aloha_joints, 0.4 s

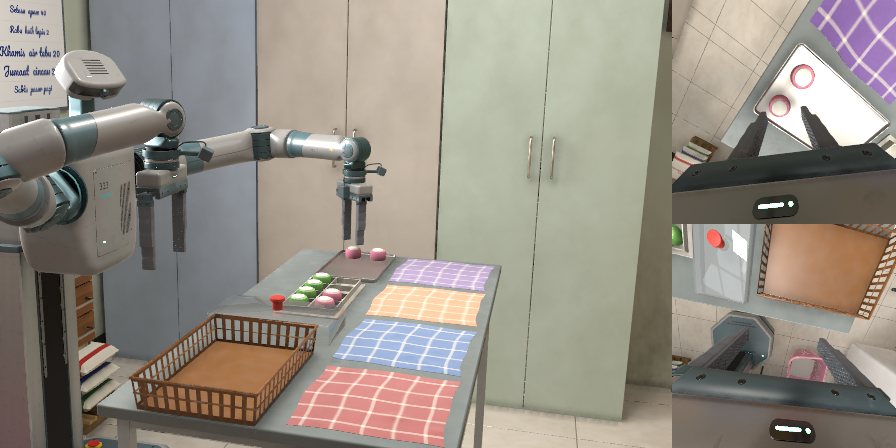R joints 131 66 -103 130 -62 98 -116, 403 -332 202, 0 0 -100, 0 -100 0, 128. L joints 103 61 -101 88 -84 91 -112, 621 478 63, 0 0 -100, 66 -75 0, 62. Torso joints 557. Base. Camera 1005 -1646 569, -20 96 -21, 98 20 2
[1.791, 1.062, -1.759, 1.529, -1.462, 1.580, -1.963, 0.49, 2.285, 1.151, -1.805, 2.270, -1.082, 1.709, -2.022, 1.00, 0.557, 0.000, 0.000, 0.000]

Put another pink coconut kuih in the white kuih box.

[1.769, 1.078, -1.762, 1.518, -1.478, 1.561, -1.989, 0.49, 2.284, 1.150, -1.805, 2.270, -1.082, 1.709, -2.022, 1.00, 0.557, 0.000, 0.000, 0.000]
